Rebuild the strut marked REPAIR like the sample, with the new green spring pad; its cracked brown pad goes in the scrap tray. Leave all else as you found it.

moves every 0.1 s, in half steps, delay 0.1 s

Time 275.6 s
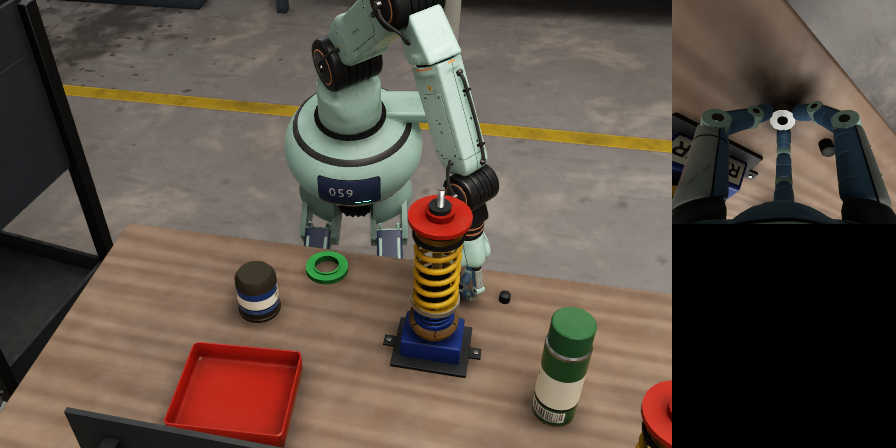C541 R551771509500600500600500496024t500478644i517509643m484509643e524635546

R500420500t500484502i517510503m483510503
R500404498500502500500i513508502m487508502
R498396496502504500500t500496500i505503500m495504500
R498392494502504500500i501501500m499501500
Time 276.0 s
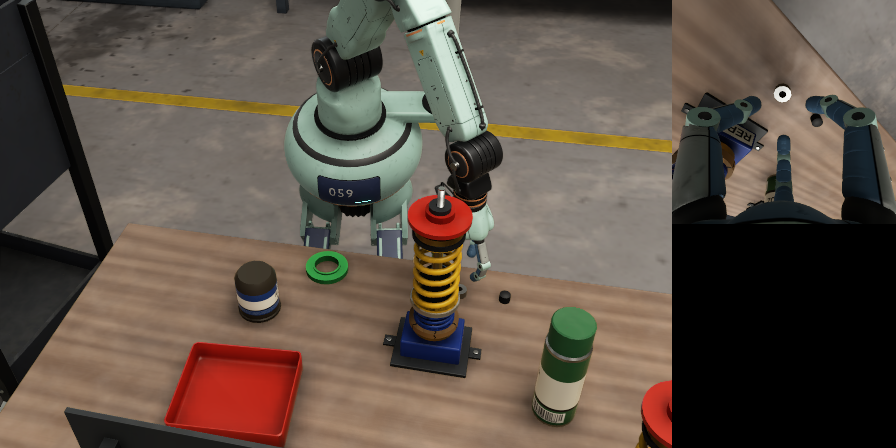C541 R551752509500600499600500495060t500462646i533519646m468519646e519626555

R498392494500506500500
R495392492500506500500
R495394490502506502500
R493392484502508502500
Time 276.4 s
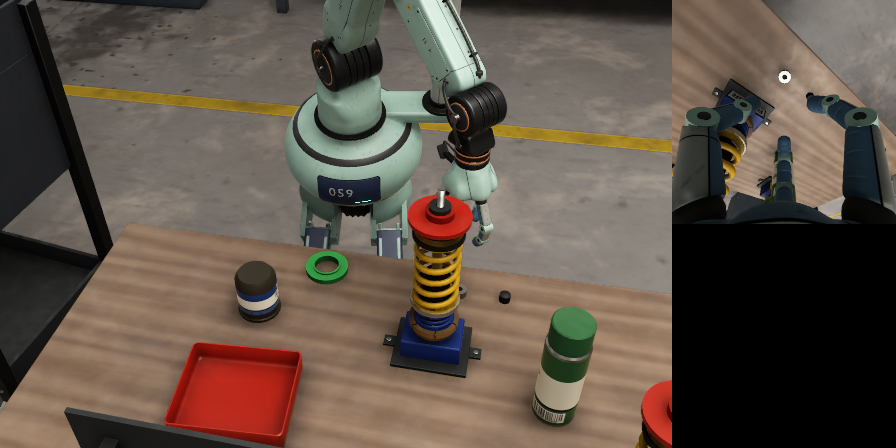C541 R550728507500600500600500491060t500462646i533519646m467519646e512616566

R493392482500508500500
R491394481500508500500
R489396479500508500500
R486398473500508500500
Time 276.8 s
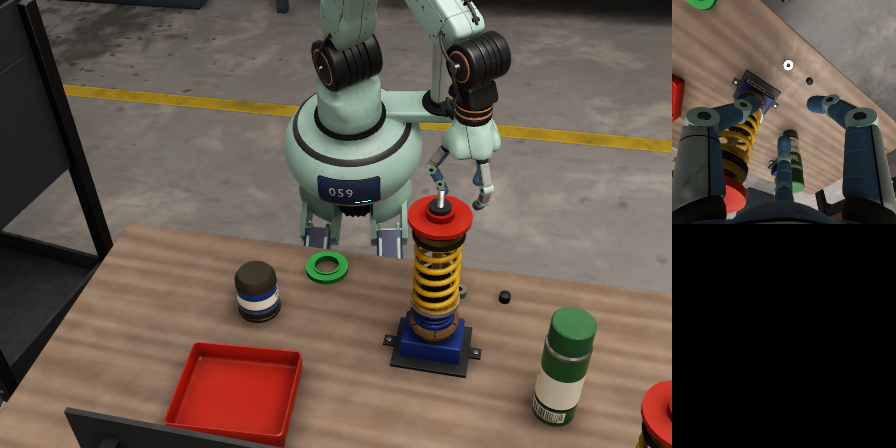C541 R548704504500600500599500485060t500462646i533519646m467519646e507612574

R484398467500508500500
R479402459502508502500
R477410449502508502500
R472428440500506500500
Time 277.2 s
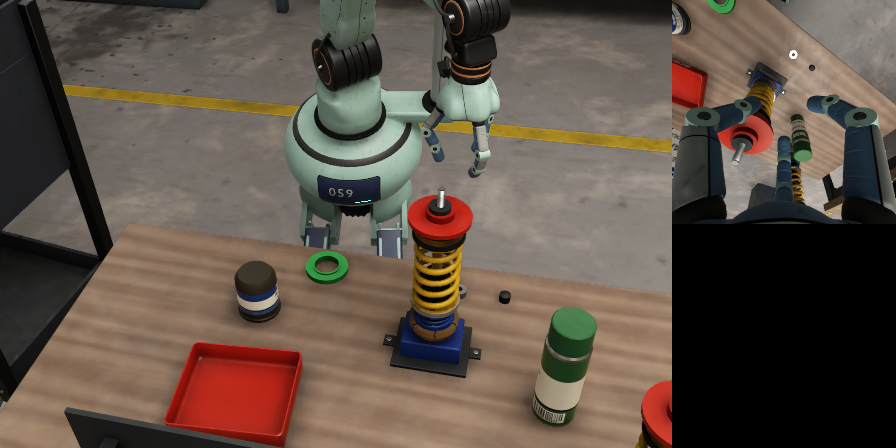C541 R544681496500600500598500479060t500462646i533519646m467519646e506612575

R468446434500506500500
R466478436
R468512440
R475546450498504500500
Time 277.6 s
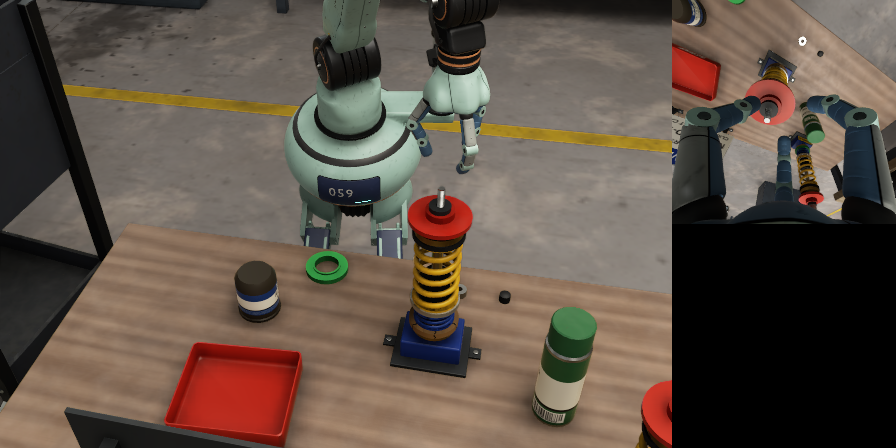C541 R536673481500600501597500475060t500462646i533519646m467519646e508618563

R481570461
R488576477
R495570490t500505500i496498500m503498500
R498554498
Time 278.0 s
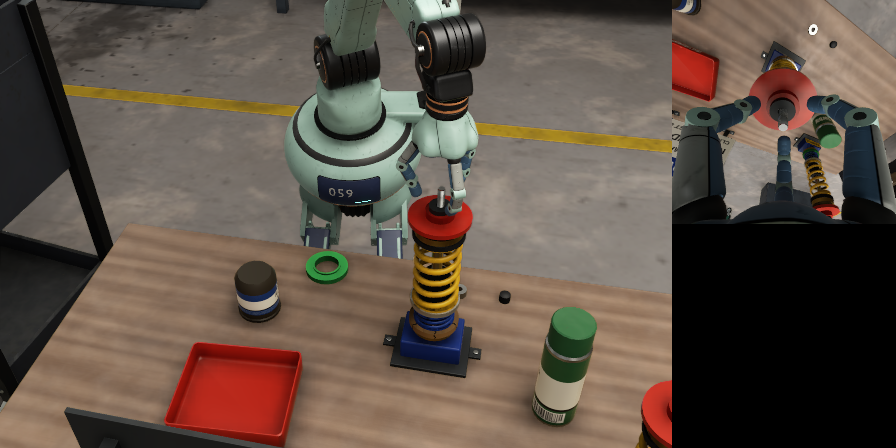C541 R533687476500600500596500474060t500462646i533519646m467519646e508620559

R500536500t500501500i498499500m501499500
R500520500t500505499i492495498m508495498
Rt500503500i497498500m503498500
Rt500508498i490494497m509495498
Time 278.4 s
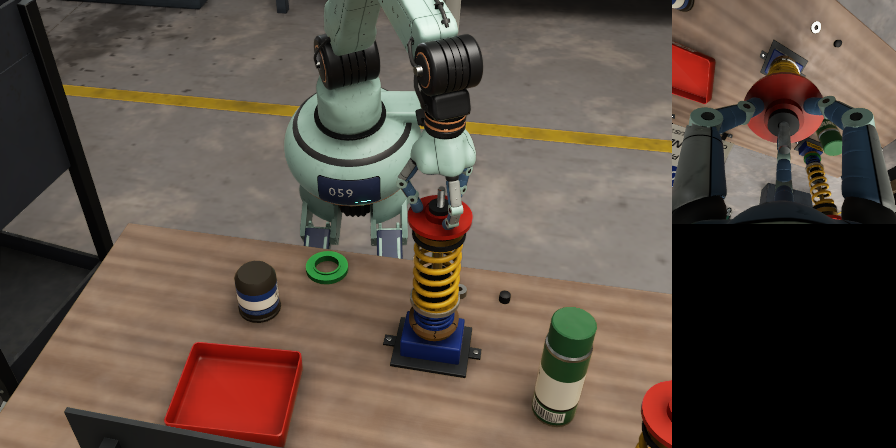C541 R533693476500600500596500474049t500466646i528516646m472516645e508621558

Rt500513496i486491494m514492495
Rt500513496i484491494m516491494
Rt500512496i484491494m516492494
Rt500512497m515492495
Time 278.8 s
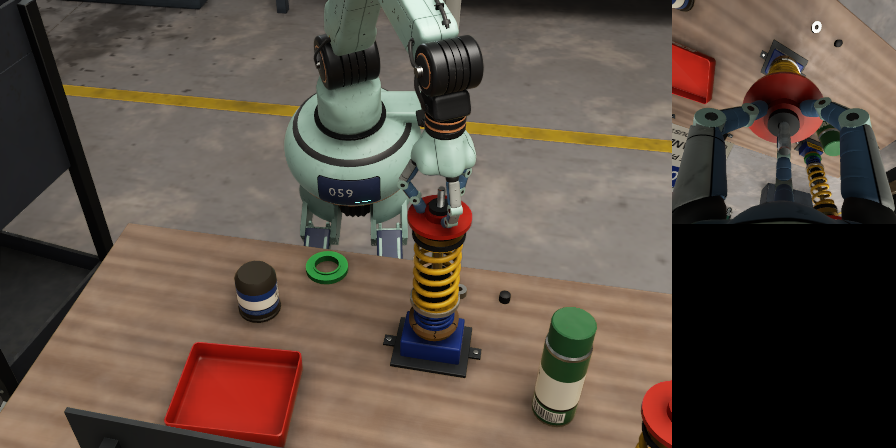C541 R533693475500600499596500474041t500471645i525514645m475514645e508621558

hold
hold
R500494500
R500478500
R500456500
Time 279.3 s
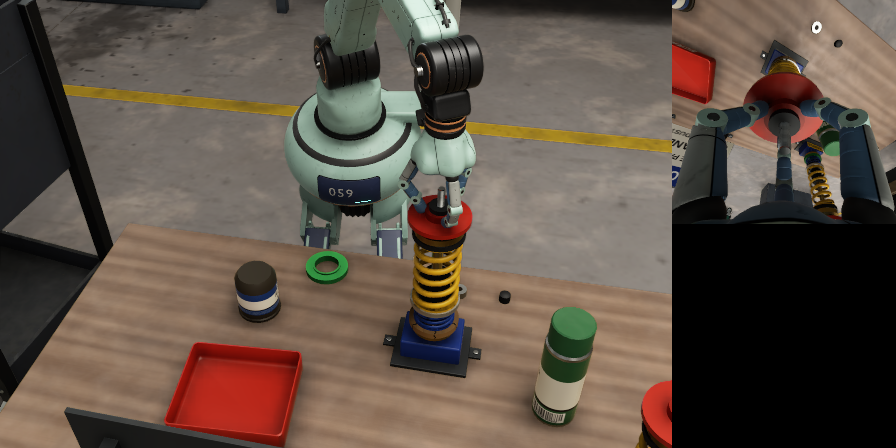C541 R533692475500600500596500474041t500472646i525514645m475515645e508621558

R500438502500500500500
R500432500
R500436500i483492494m515491494
R506446500
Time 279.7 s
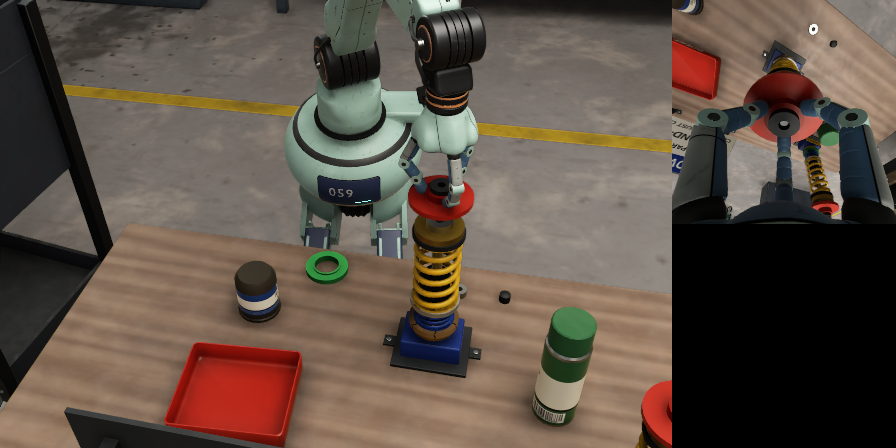C541 R533681475500600500596500474041t500472646i525514645m475515645e508620559

R518456501
R538468499
R556478498500498500500
R566494500
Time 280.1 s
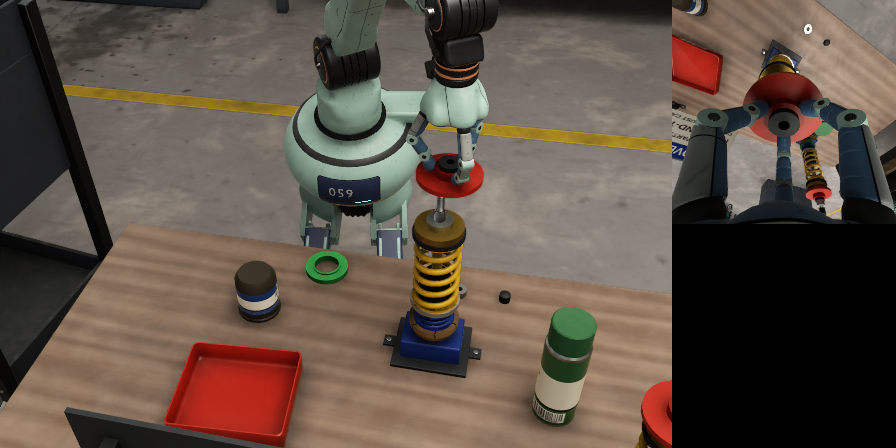C541 R539671475500600500596500474041t500472646i525514646m475514646e512623556

R568510501500498500500
R566522502500496500500
R560532500500494500500
R554542500500494500500
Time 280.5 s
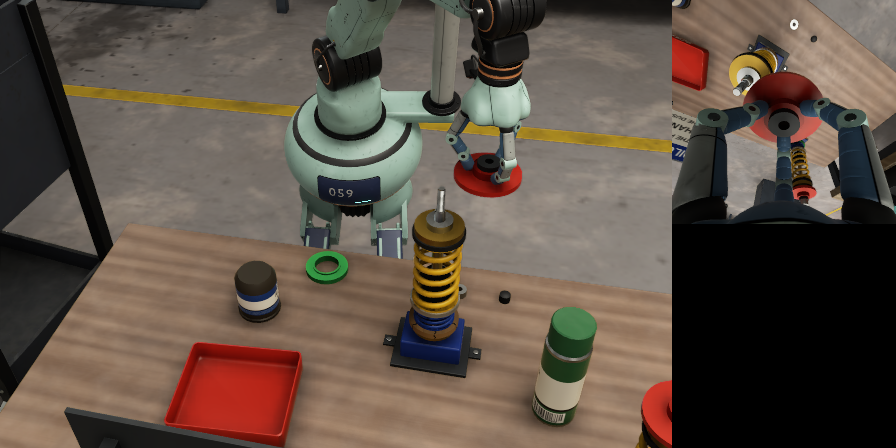C541 R554674476500600500597500476041t500472646i525514646m475514646e519627553

R550548501500496498500
R544552501500494498500
R540556499500494500500
R536558502500494500500
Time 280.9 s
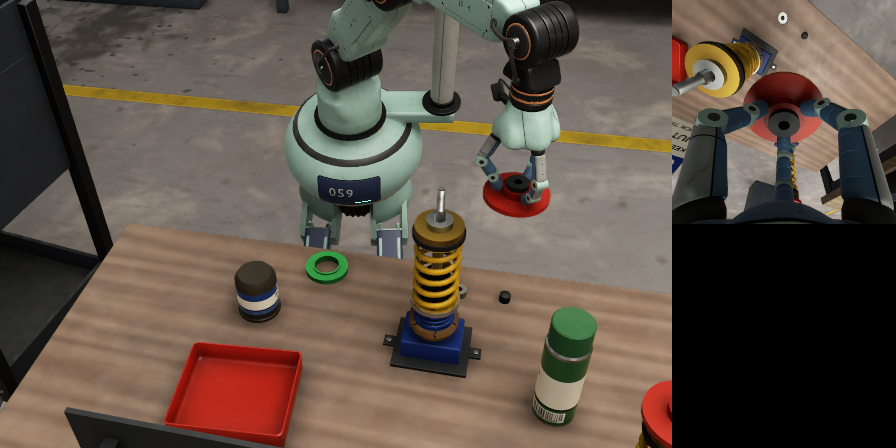C541 R564685475500600500598500481041t500472646i525514646m475514646e523630551

R532562500500494500500
R526562500500492498500
R524562500500492498500
R522562503500492500500
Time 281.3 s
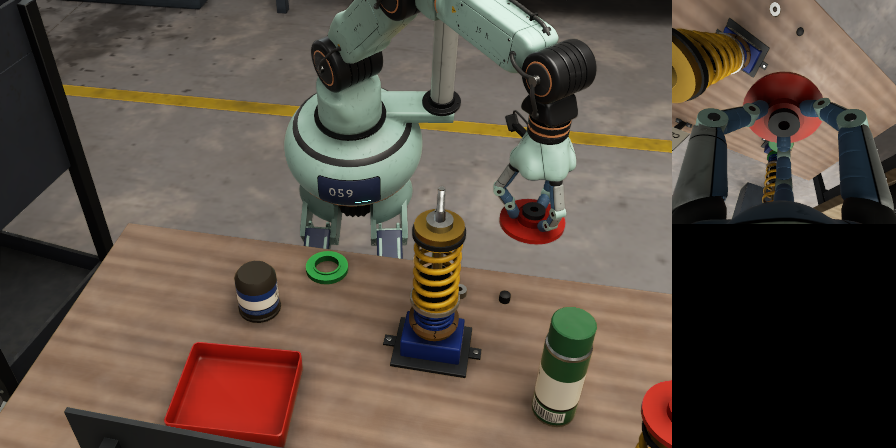C541 R571700475500600500599500486041t500472646i525514646m475514646e526633549

R520566503500492500500
R518566501500494500500
R516566499498494500500
R514568501500494500500
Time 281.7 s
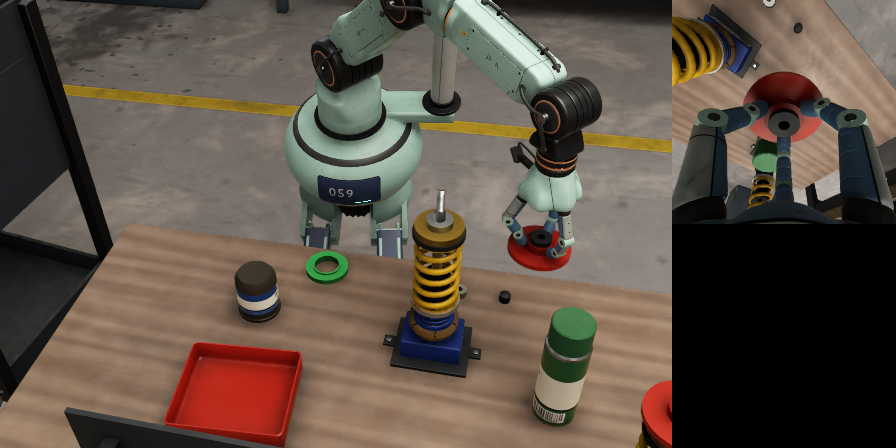C541 R576715475500600500600500491041t500472646i525514646m475514646e530637546

R512566501500494498500
R510566501500492498500
R510566501500492500500
R508570501500494500500
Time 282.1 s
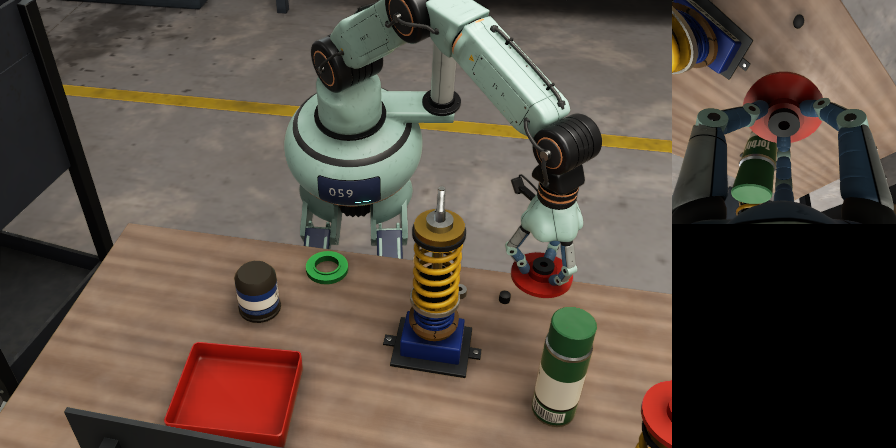C541 R578728475500600500600500496041t500472646i524514646m475514646e531641544

R508568499498496500500
R506566500498496500500
R504568502500496500500i483492493
R502568500500496500500
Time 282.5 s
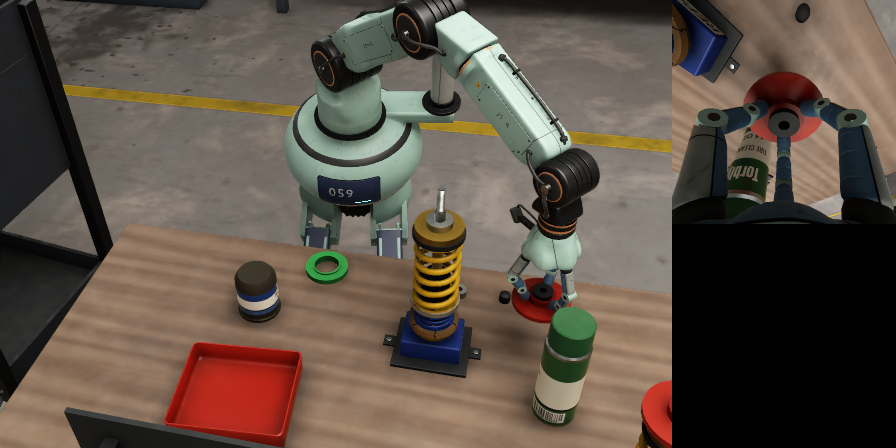C541 R580744475500600500600500500041t500472646i524514646m475514646e535647541

R502568500
R502566500500498500500
R500564500
R500558500
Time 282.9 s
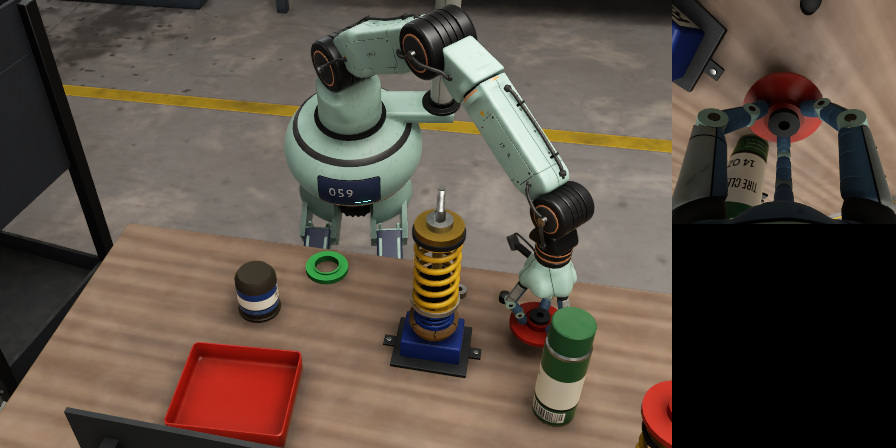C541 R581762475499600500600501503041t500472646i524515646m475514646e538657536

R500548500
R500532500
R500518502t500508497i487494495m512494495
R500508502t500503499i496498499m504498499
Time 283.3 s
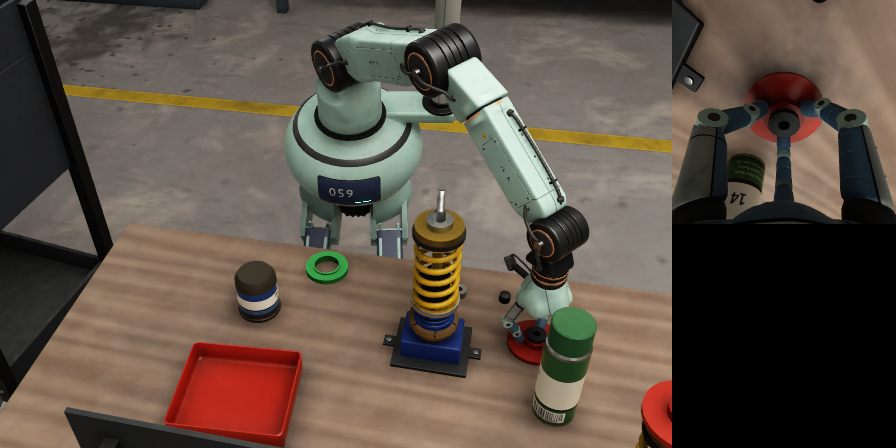C541 R581771475500600500600500503041t500472646i524515646m475514646e539661535

Rt500499500i501501500m499501500
R500504500t500497500i503502500m497502500
Rt500496500i504502500m496502500
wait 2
Rt500498500i502502501
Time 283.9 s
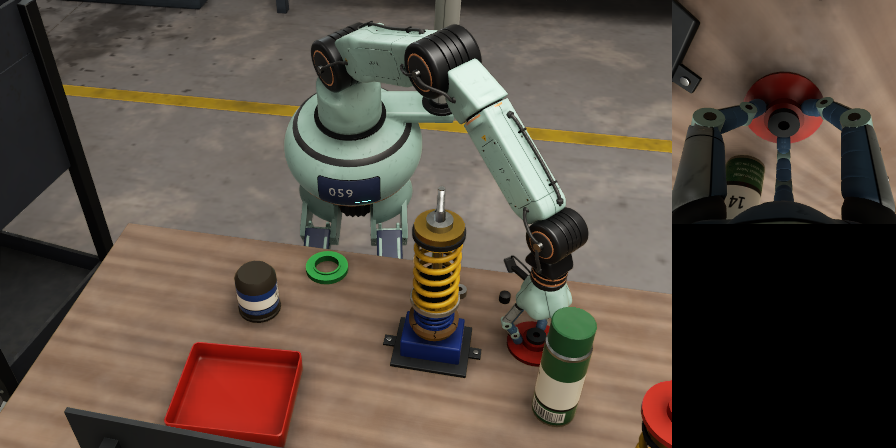C541 R581771475500600500600500503049t500467646i527516645m472516645e539661535

Rm497502501
Ri502502501
Ri503502501
hold
Rt500501500
R498502502t500497501i507503502m494503502
R498488502t500496501i509504502m492504502
R498472502t500493501i512505501m489506502
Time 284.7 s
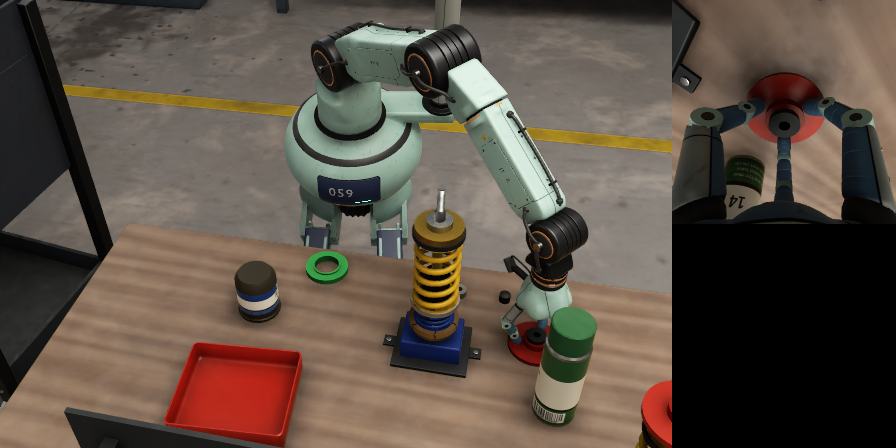C541 R581771475500600500600500503055t500465646i530518647m469518646e539660535

R498452504t500483500i516508499m484509500
R495438508t500482500i513507499
R487424517500502500500m492505499
R480412525500504500500
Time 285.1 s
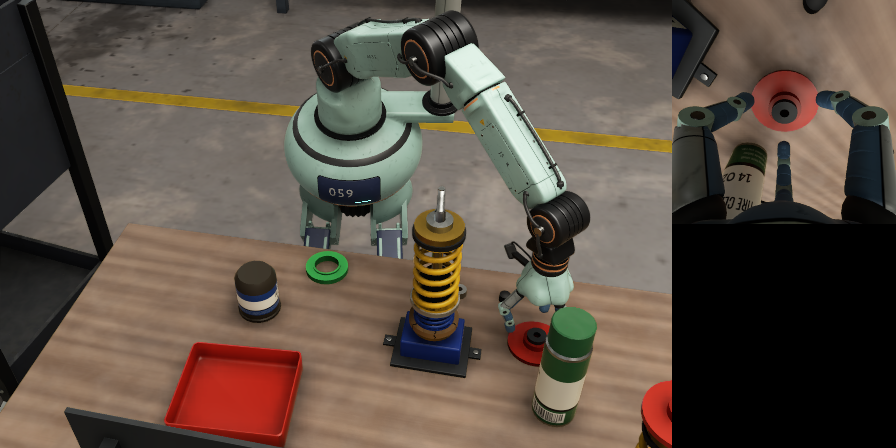C541 R580762476500600500600500503086t500450647i545525647m455526647e537654537

R474406530500506500500i501501500
R470406532502508500500
R468406530502510500500
R464408528502510502500
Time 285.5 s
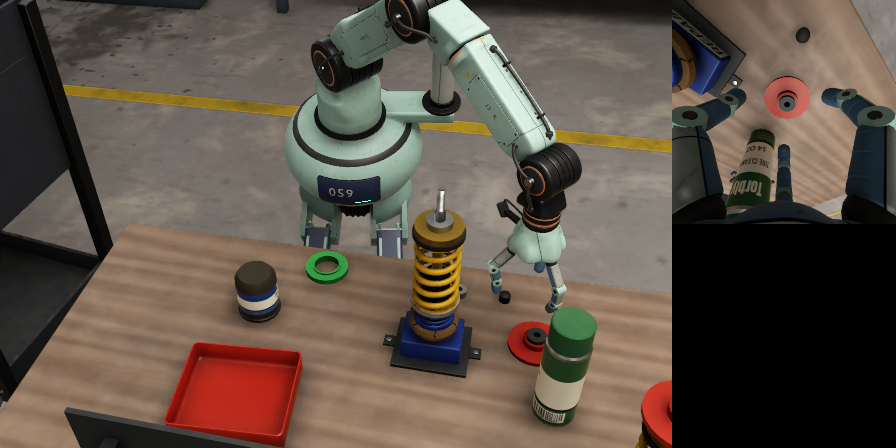C541 R575742483500600499600500498095t500445647i548527646m452528647e530638546

R462408525502510502500
R459408521500512500500
R455410517500514500500
R449412515502512502500
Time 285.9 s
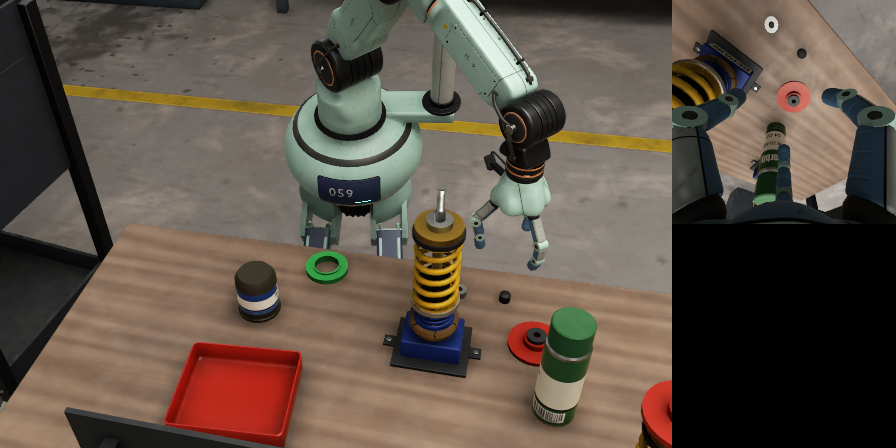C541 R566721488500600499599499490095t500445647i548528646m452528647e521626556

R446414508502512502500
R442418498502512500500
R435424486500510500500
R430434475500508502500
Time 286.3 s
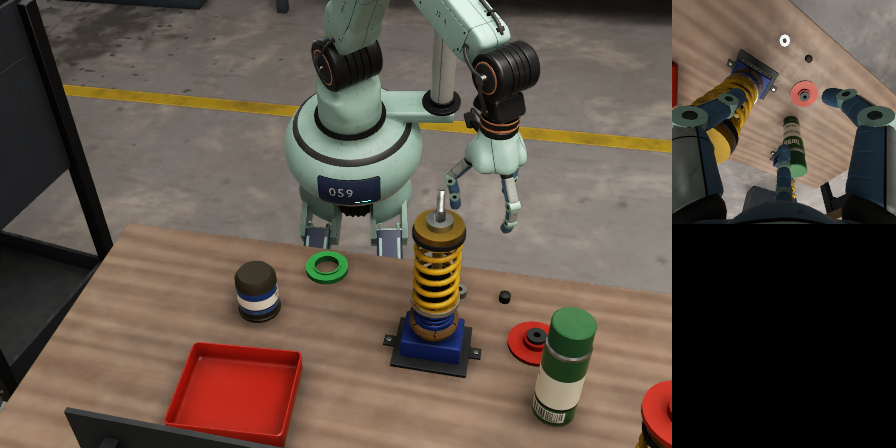C541 R554702490501600500598499480095t500445647i548528646m452528647e513618564

R429454461502508502500
R435476450502506500500
R447502449500504500500
R461520455
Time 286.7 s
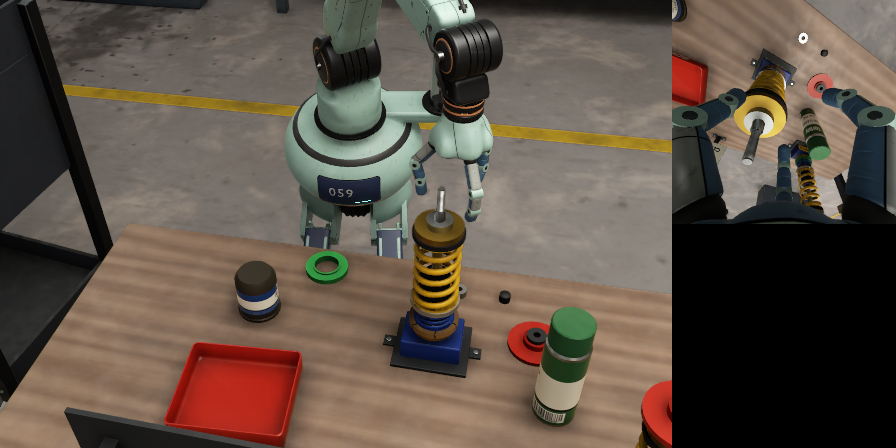C541 R539691482501600501597499474095t500445647i548528646m452528647e508618563

R478530471
R491538489t500504500i496498500m504498500
R498536498t500505500i494496500m506496500
R500530500t500504500i497498500m503498500
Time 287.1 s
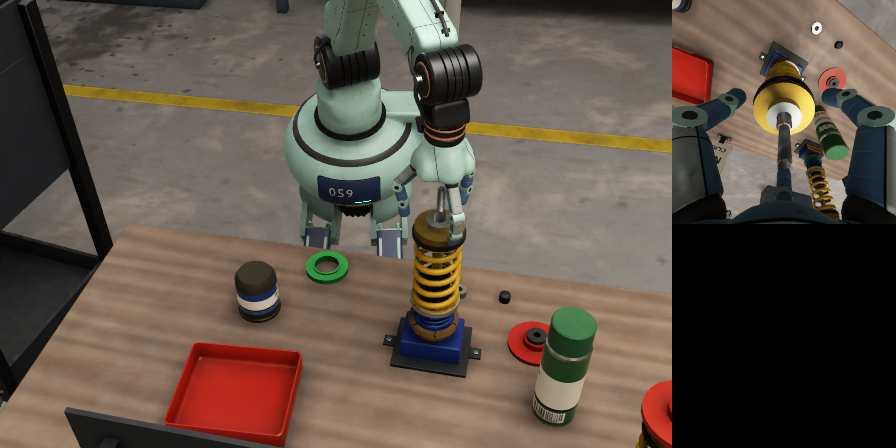C541 R533698475500600500596500474091t500446647i546527646m454527646e508621557

R502518500t500506500i492496500m508495500
Rt500501500i500501500m499500500
Rt500499500i501501500m499501500
Rt500505500i496497500m500501500
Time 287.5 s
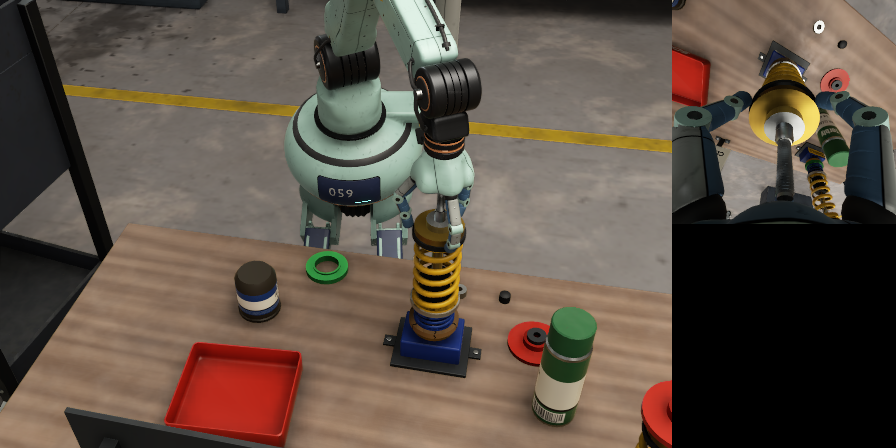C541 R533701475500600500596500474080t500451647i541524646m458524647e508622557

Rt500505500i496497500m501500500
Rt500505500m501500500
Rt500501500i499499500m501499500
Rt500506499i492496499m508495499
hold
Rt500507499i492495499
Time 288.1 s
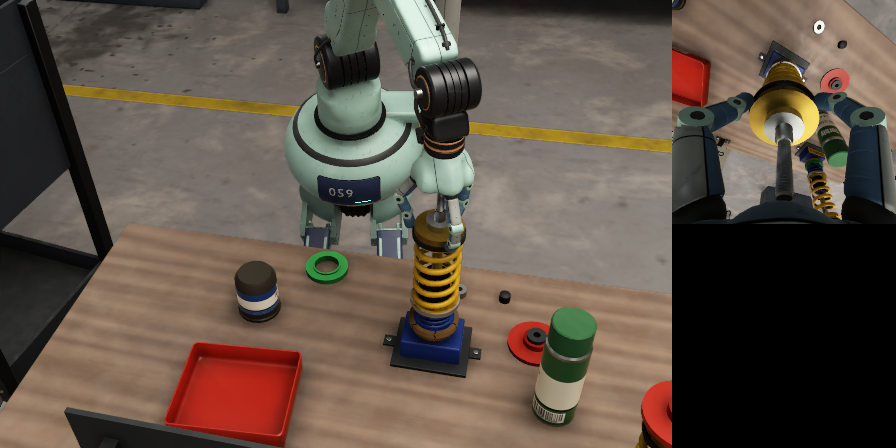C541 R533701476500600500596500474075t500455647i538522646m459524646e508622557

Rt500507499i491495498m508495499
Rt500508499i490494498m509495499
Rt500509499i489493498m511494499
hold
R500498500t500511498i487492497m513493498
R500488500t500512498i486491497m514492498
R500474500i485491497m515491498
R500454502t500513497i483490496m516490497
R500440500
